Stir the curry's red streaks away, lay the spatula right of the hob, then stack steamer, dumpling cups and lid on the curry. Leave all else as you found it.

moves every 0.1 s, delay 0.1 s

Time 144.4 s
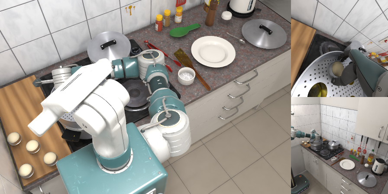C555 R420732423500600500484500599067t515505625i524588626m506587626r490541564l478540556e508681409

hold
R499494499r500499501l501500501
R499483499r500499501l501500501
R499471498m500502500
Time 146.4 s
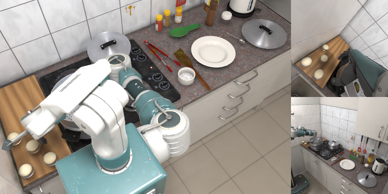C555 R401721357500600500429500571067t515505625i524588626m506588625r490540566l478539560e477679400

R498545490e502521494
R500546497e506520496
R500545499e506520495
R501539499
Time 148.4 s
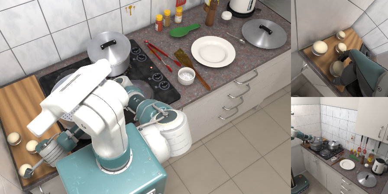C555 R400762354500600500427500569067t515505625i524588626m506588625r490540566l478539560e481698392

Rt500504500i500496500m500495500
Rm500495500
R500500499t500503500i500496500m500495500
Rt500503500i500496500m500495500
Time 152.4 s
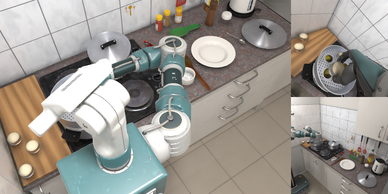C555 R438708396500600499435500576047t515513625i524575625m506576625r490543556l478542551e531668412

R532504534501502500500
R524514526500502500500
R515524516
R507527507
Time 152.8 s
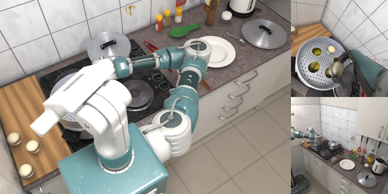C555 R450715408500600499436500577047t515513625i523575625m506576625r490543556l478542551e547669408

R501522501
R499512498
hold
hold
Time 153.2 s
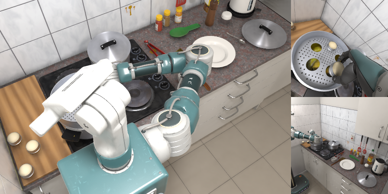C555 R450721409500600500436500577047t515513625i523575625m506576625r490543556l478542551e548672407

hold
R500506500
R499513502501501500500
R499515501
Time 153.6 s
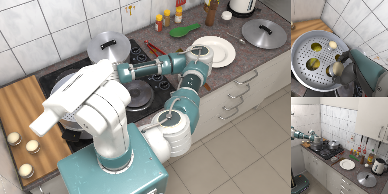C555 R450724409500600500437500578047t515513625i523575625m506576625r490543556l478542551e548673406

R499512499
R500511498
R500510498
R499510499
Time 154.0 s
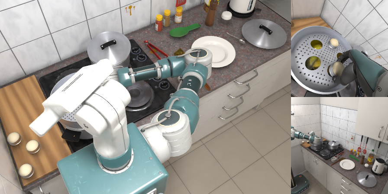C555 R450729410500600500437500578047t515513625i523575625m506576625r490543556l478542551e549676406

R499509499
R500505499
hold
hold
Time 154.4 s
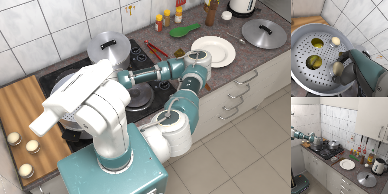C555 R450732410500600500437500578047t515513625i524575625m506576625r490543556l478542551e548677405

R500500498
Rt500509499i500496499m500495498
Rt500503500i500498500m500498500
Rt500499500i500501500m500501500
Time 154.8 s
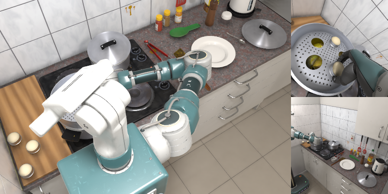C555 R450732410500600500437500578048t515512625i524575625m506576625r490543556l478542551e548677405

Rt500499500m500502500
Rt500499500i500502500m500502500
Rt500498500i500503500m500503500
Rt500495500i500507500m500507500r500499501l500499501
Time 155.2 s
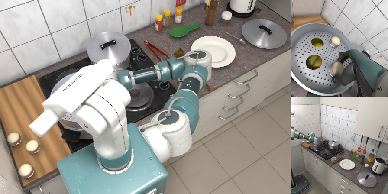C555 R450732410500600500437500578053t515510625i524577625m506578625r490543556l478542551e548677405

Rt500493500i500510500m500510500r501497503l500500503
Rt500497500m500507500r500498506l500499504
Rl501497504
Rr500500503l501498504
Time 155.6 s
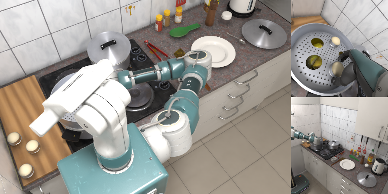C555 R450732410500600500437500578067t515505625i524587626m506587625r490540561l478540555e548677405

Rr500500502l501499504
R500498499r500500502l500500502
R499488499r500500502l500500502e501491502
R499476498r500500502
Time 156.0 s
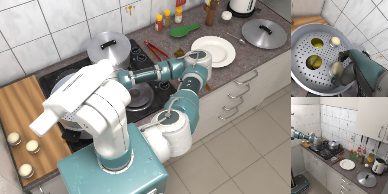C555 R450730410500600500437500578067t515505625i524587625m506587625r490540564l478539559e548676406

R498465496r500500502
R494460493500499500500
R483466484499497500500
R472478473498495501500
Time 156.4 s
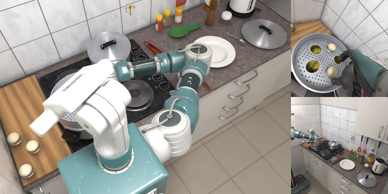C555 R447715407500600500436500577067t515505625i524587625m506587625r490540566l478539560e544670408

R464490466498494501500e460499510
R462497464498494501500e456502508
R462500463498494502500e455506504
R462501462498494502500e455507502
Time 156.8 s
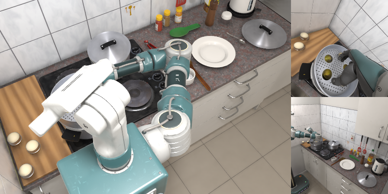C555 R431712392498600496429501571067t515505625i524587625m506587625r490540566l478539560e525672412

R462501462498494502500
R461501462498494502500
R461501462498494502500
R461501463498494502500e456504491
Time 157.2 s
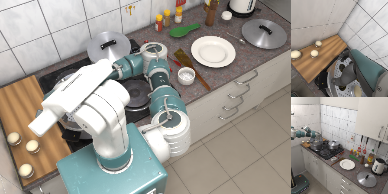C555 R414713375496600493423501564067t515505625i524587625m506587625r490540566l478539560e504675410

R461501463498494502500e456503488
R462500462498494502500e458504486
R462501462498494502500e459504483
R461501463498494502500e461504481
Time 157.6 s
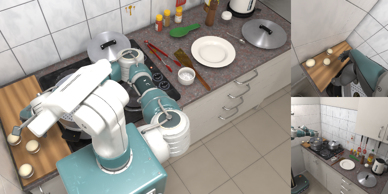C555 R397713359494599489417501556067t515505625i524587625m506587625r490540566l478539560e485676404

R462504463498494502500e463505479
R464510465498494502500e467508478
R470522471498496502500e477515480
R479535479498497502500e486519483
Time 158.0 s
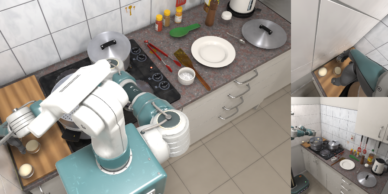C555 R381718345493599486413501549067t515505625i524587625m506587625r490540566l478539560e470680395

R489543488
R497547496
R501547499e509532490
R502545500e511535488
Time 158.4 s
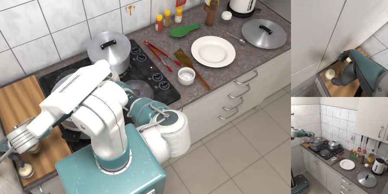C555 R378738342492599485412501548067t515505625i524587625m506587625r490540566l478539560e470691390

R502537499e510527490
R501527500e508521491
R500514500e505513494
hold
